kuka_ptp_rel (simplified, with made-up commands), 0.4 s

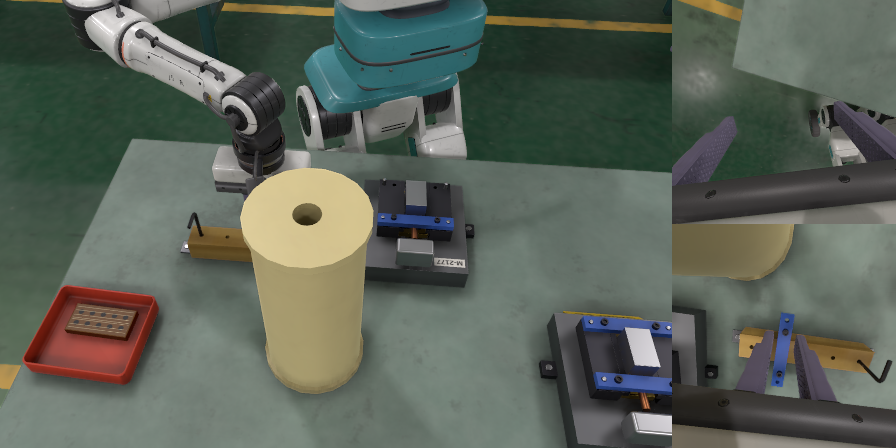R joints 87 79 -90 114 88 -87 60, 386 -385 95, 0 0 -100, -43 -90 0, 28. L joints -20 124 33 103 123 -91 29, 397 363 294, 0 0 -100, 0 -100 0, 128. Torso joints 288. Base. Camera 952 -484 790, -61 22 -76, 34 94 0

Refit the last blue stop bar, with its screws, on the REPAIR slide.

R: PTP_REL {A1 -4.22, A2 -0.61, A3 -1.90, A4 -0.66, A5 -3.22, A6 5.21, A7 0.29}
L: PTP_REL {A1 0.06, A2 -0.08, A3 -0.03, A4 0.05, A5 -0.04, A6 -0.02, A7 0.00}
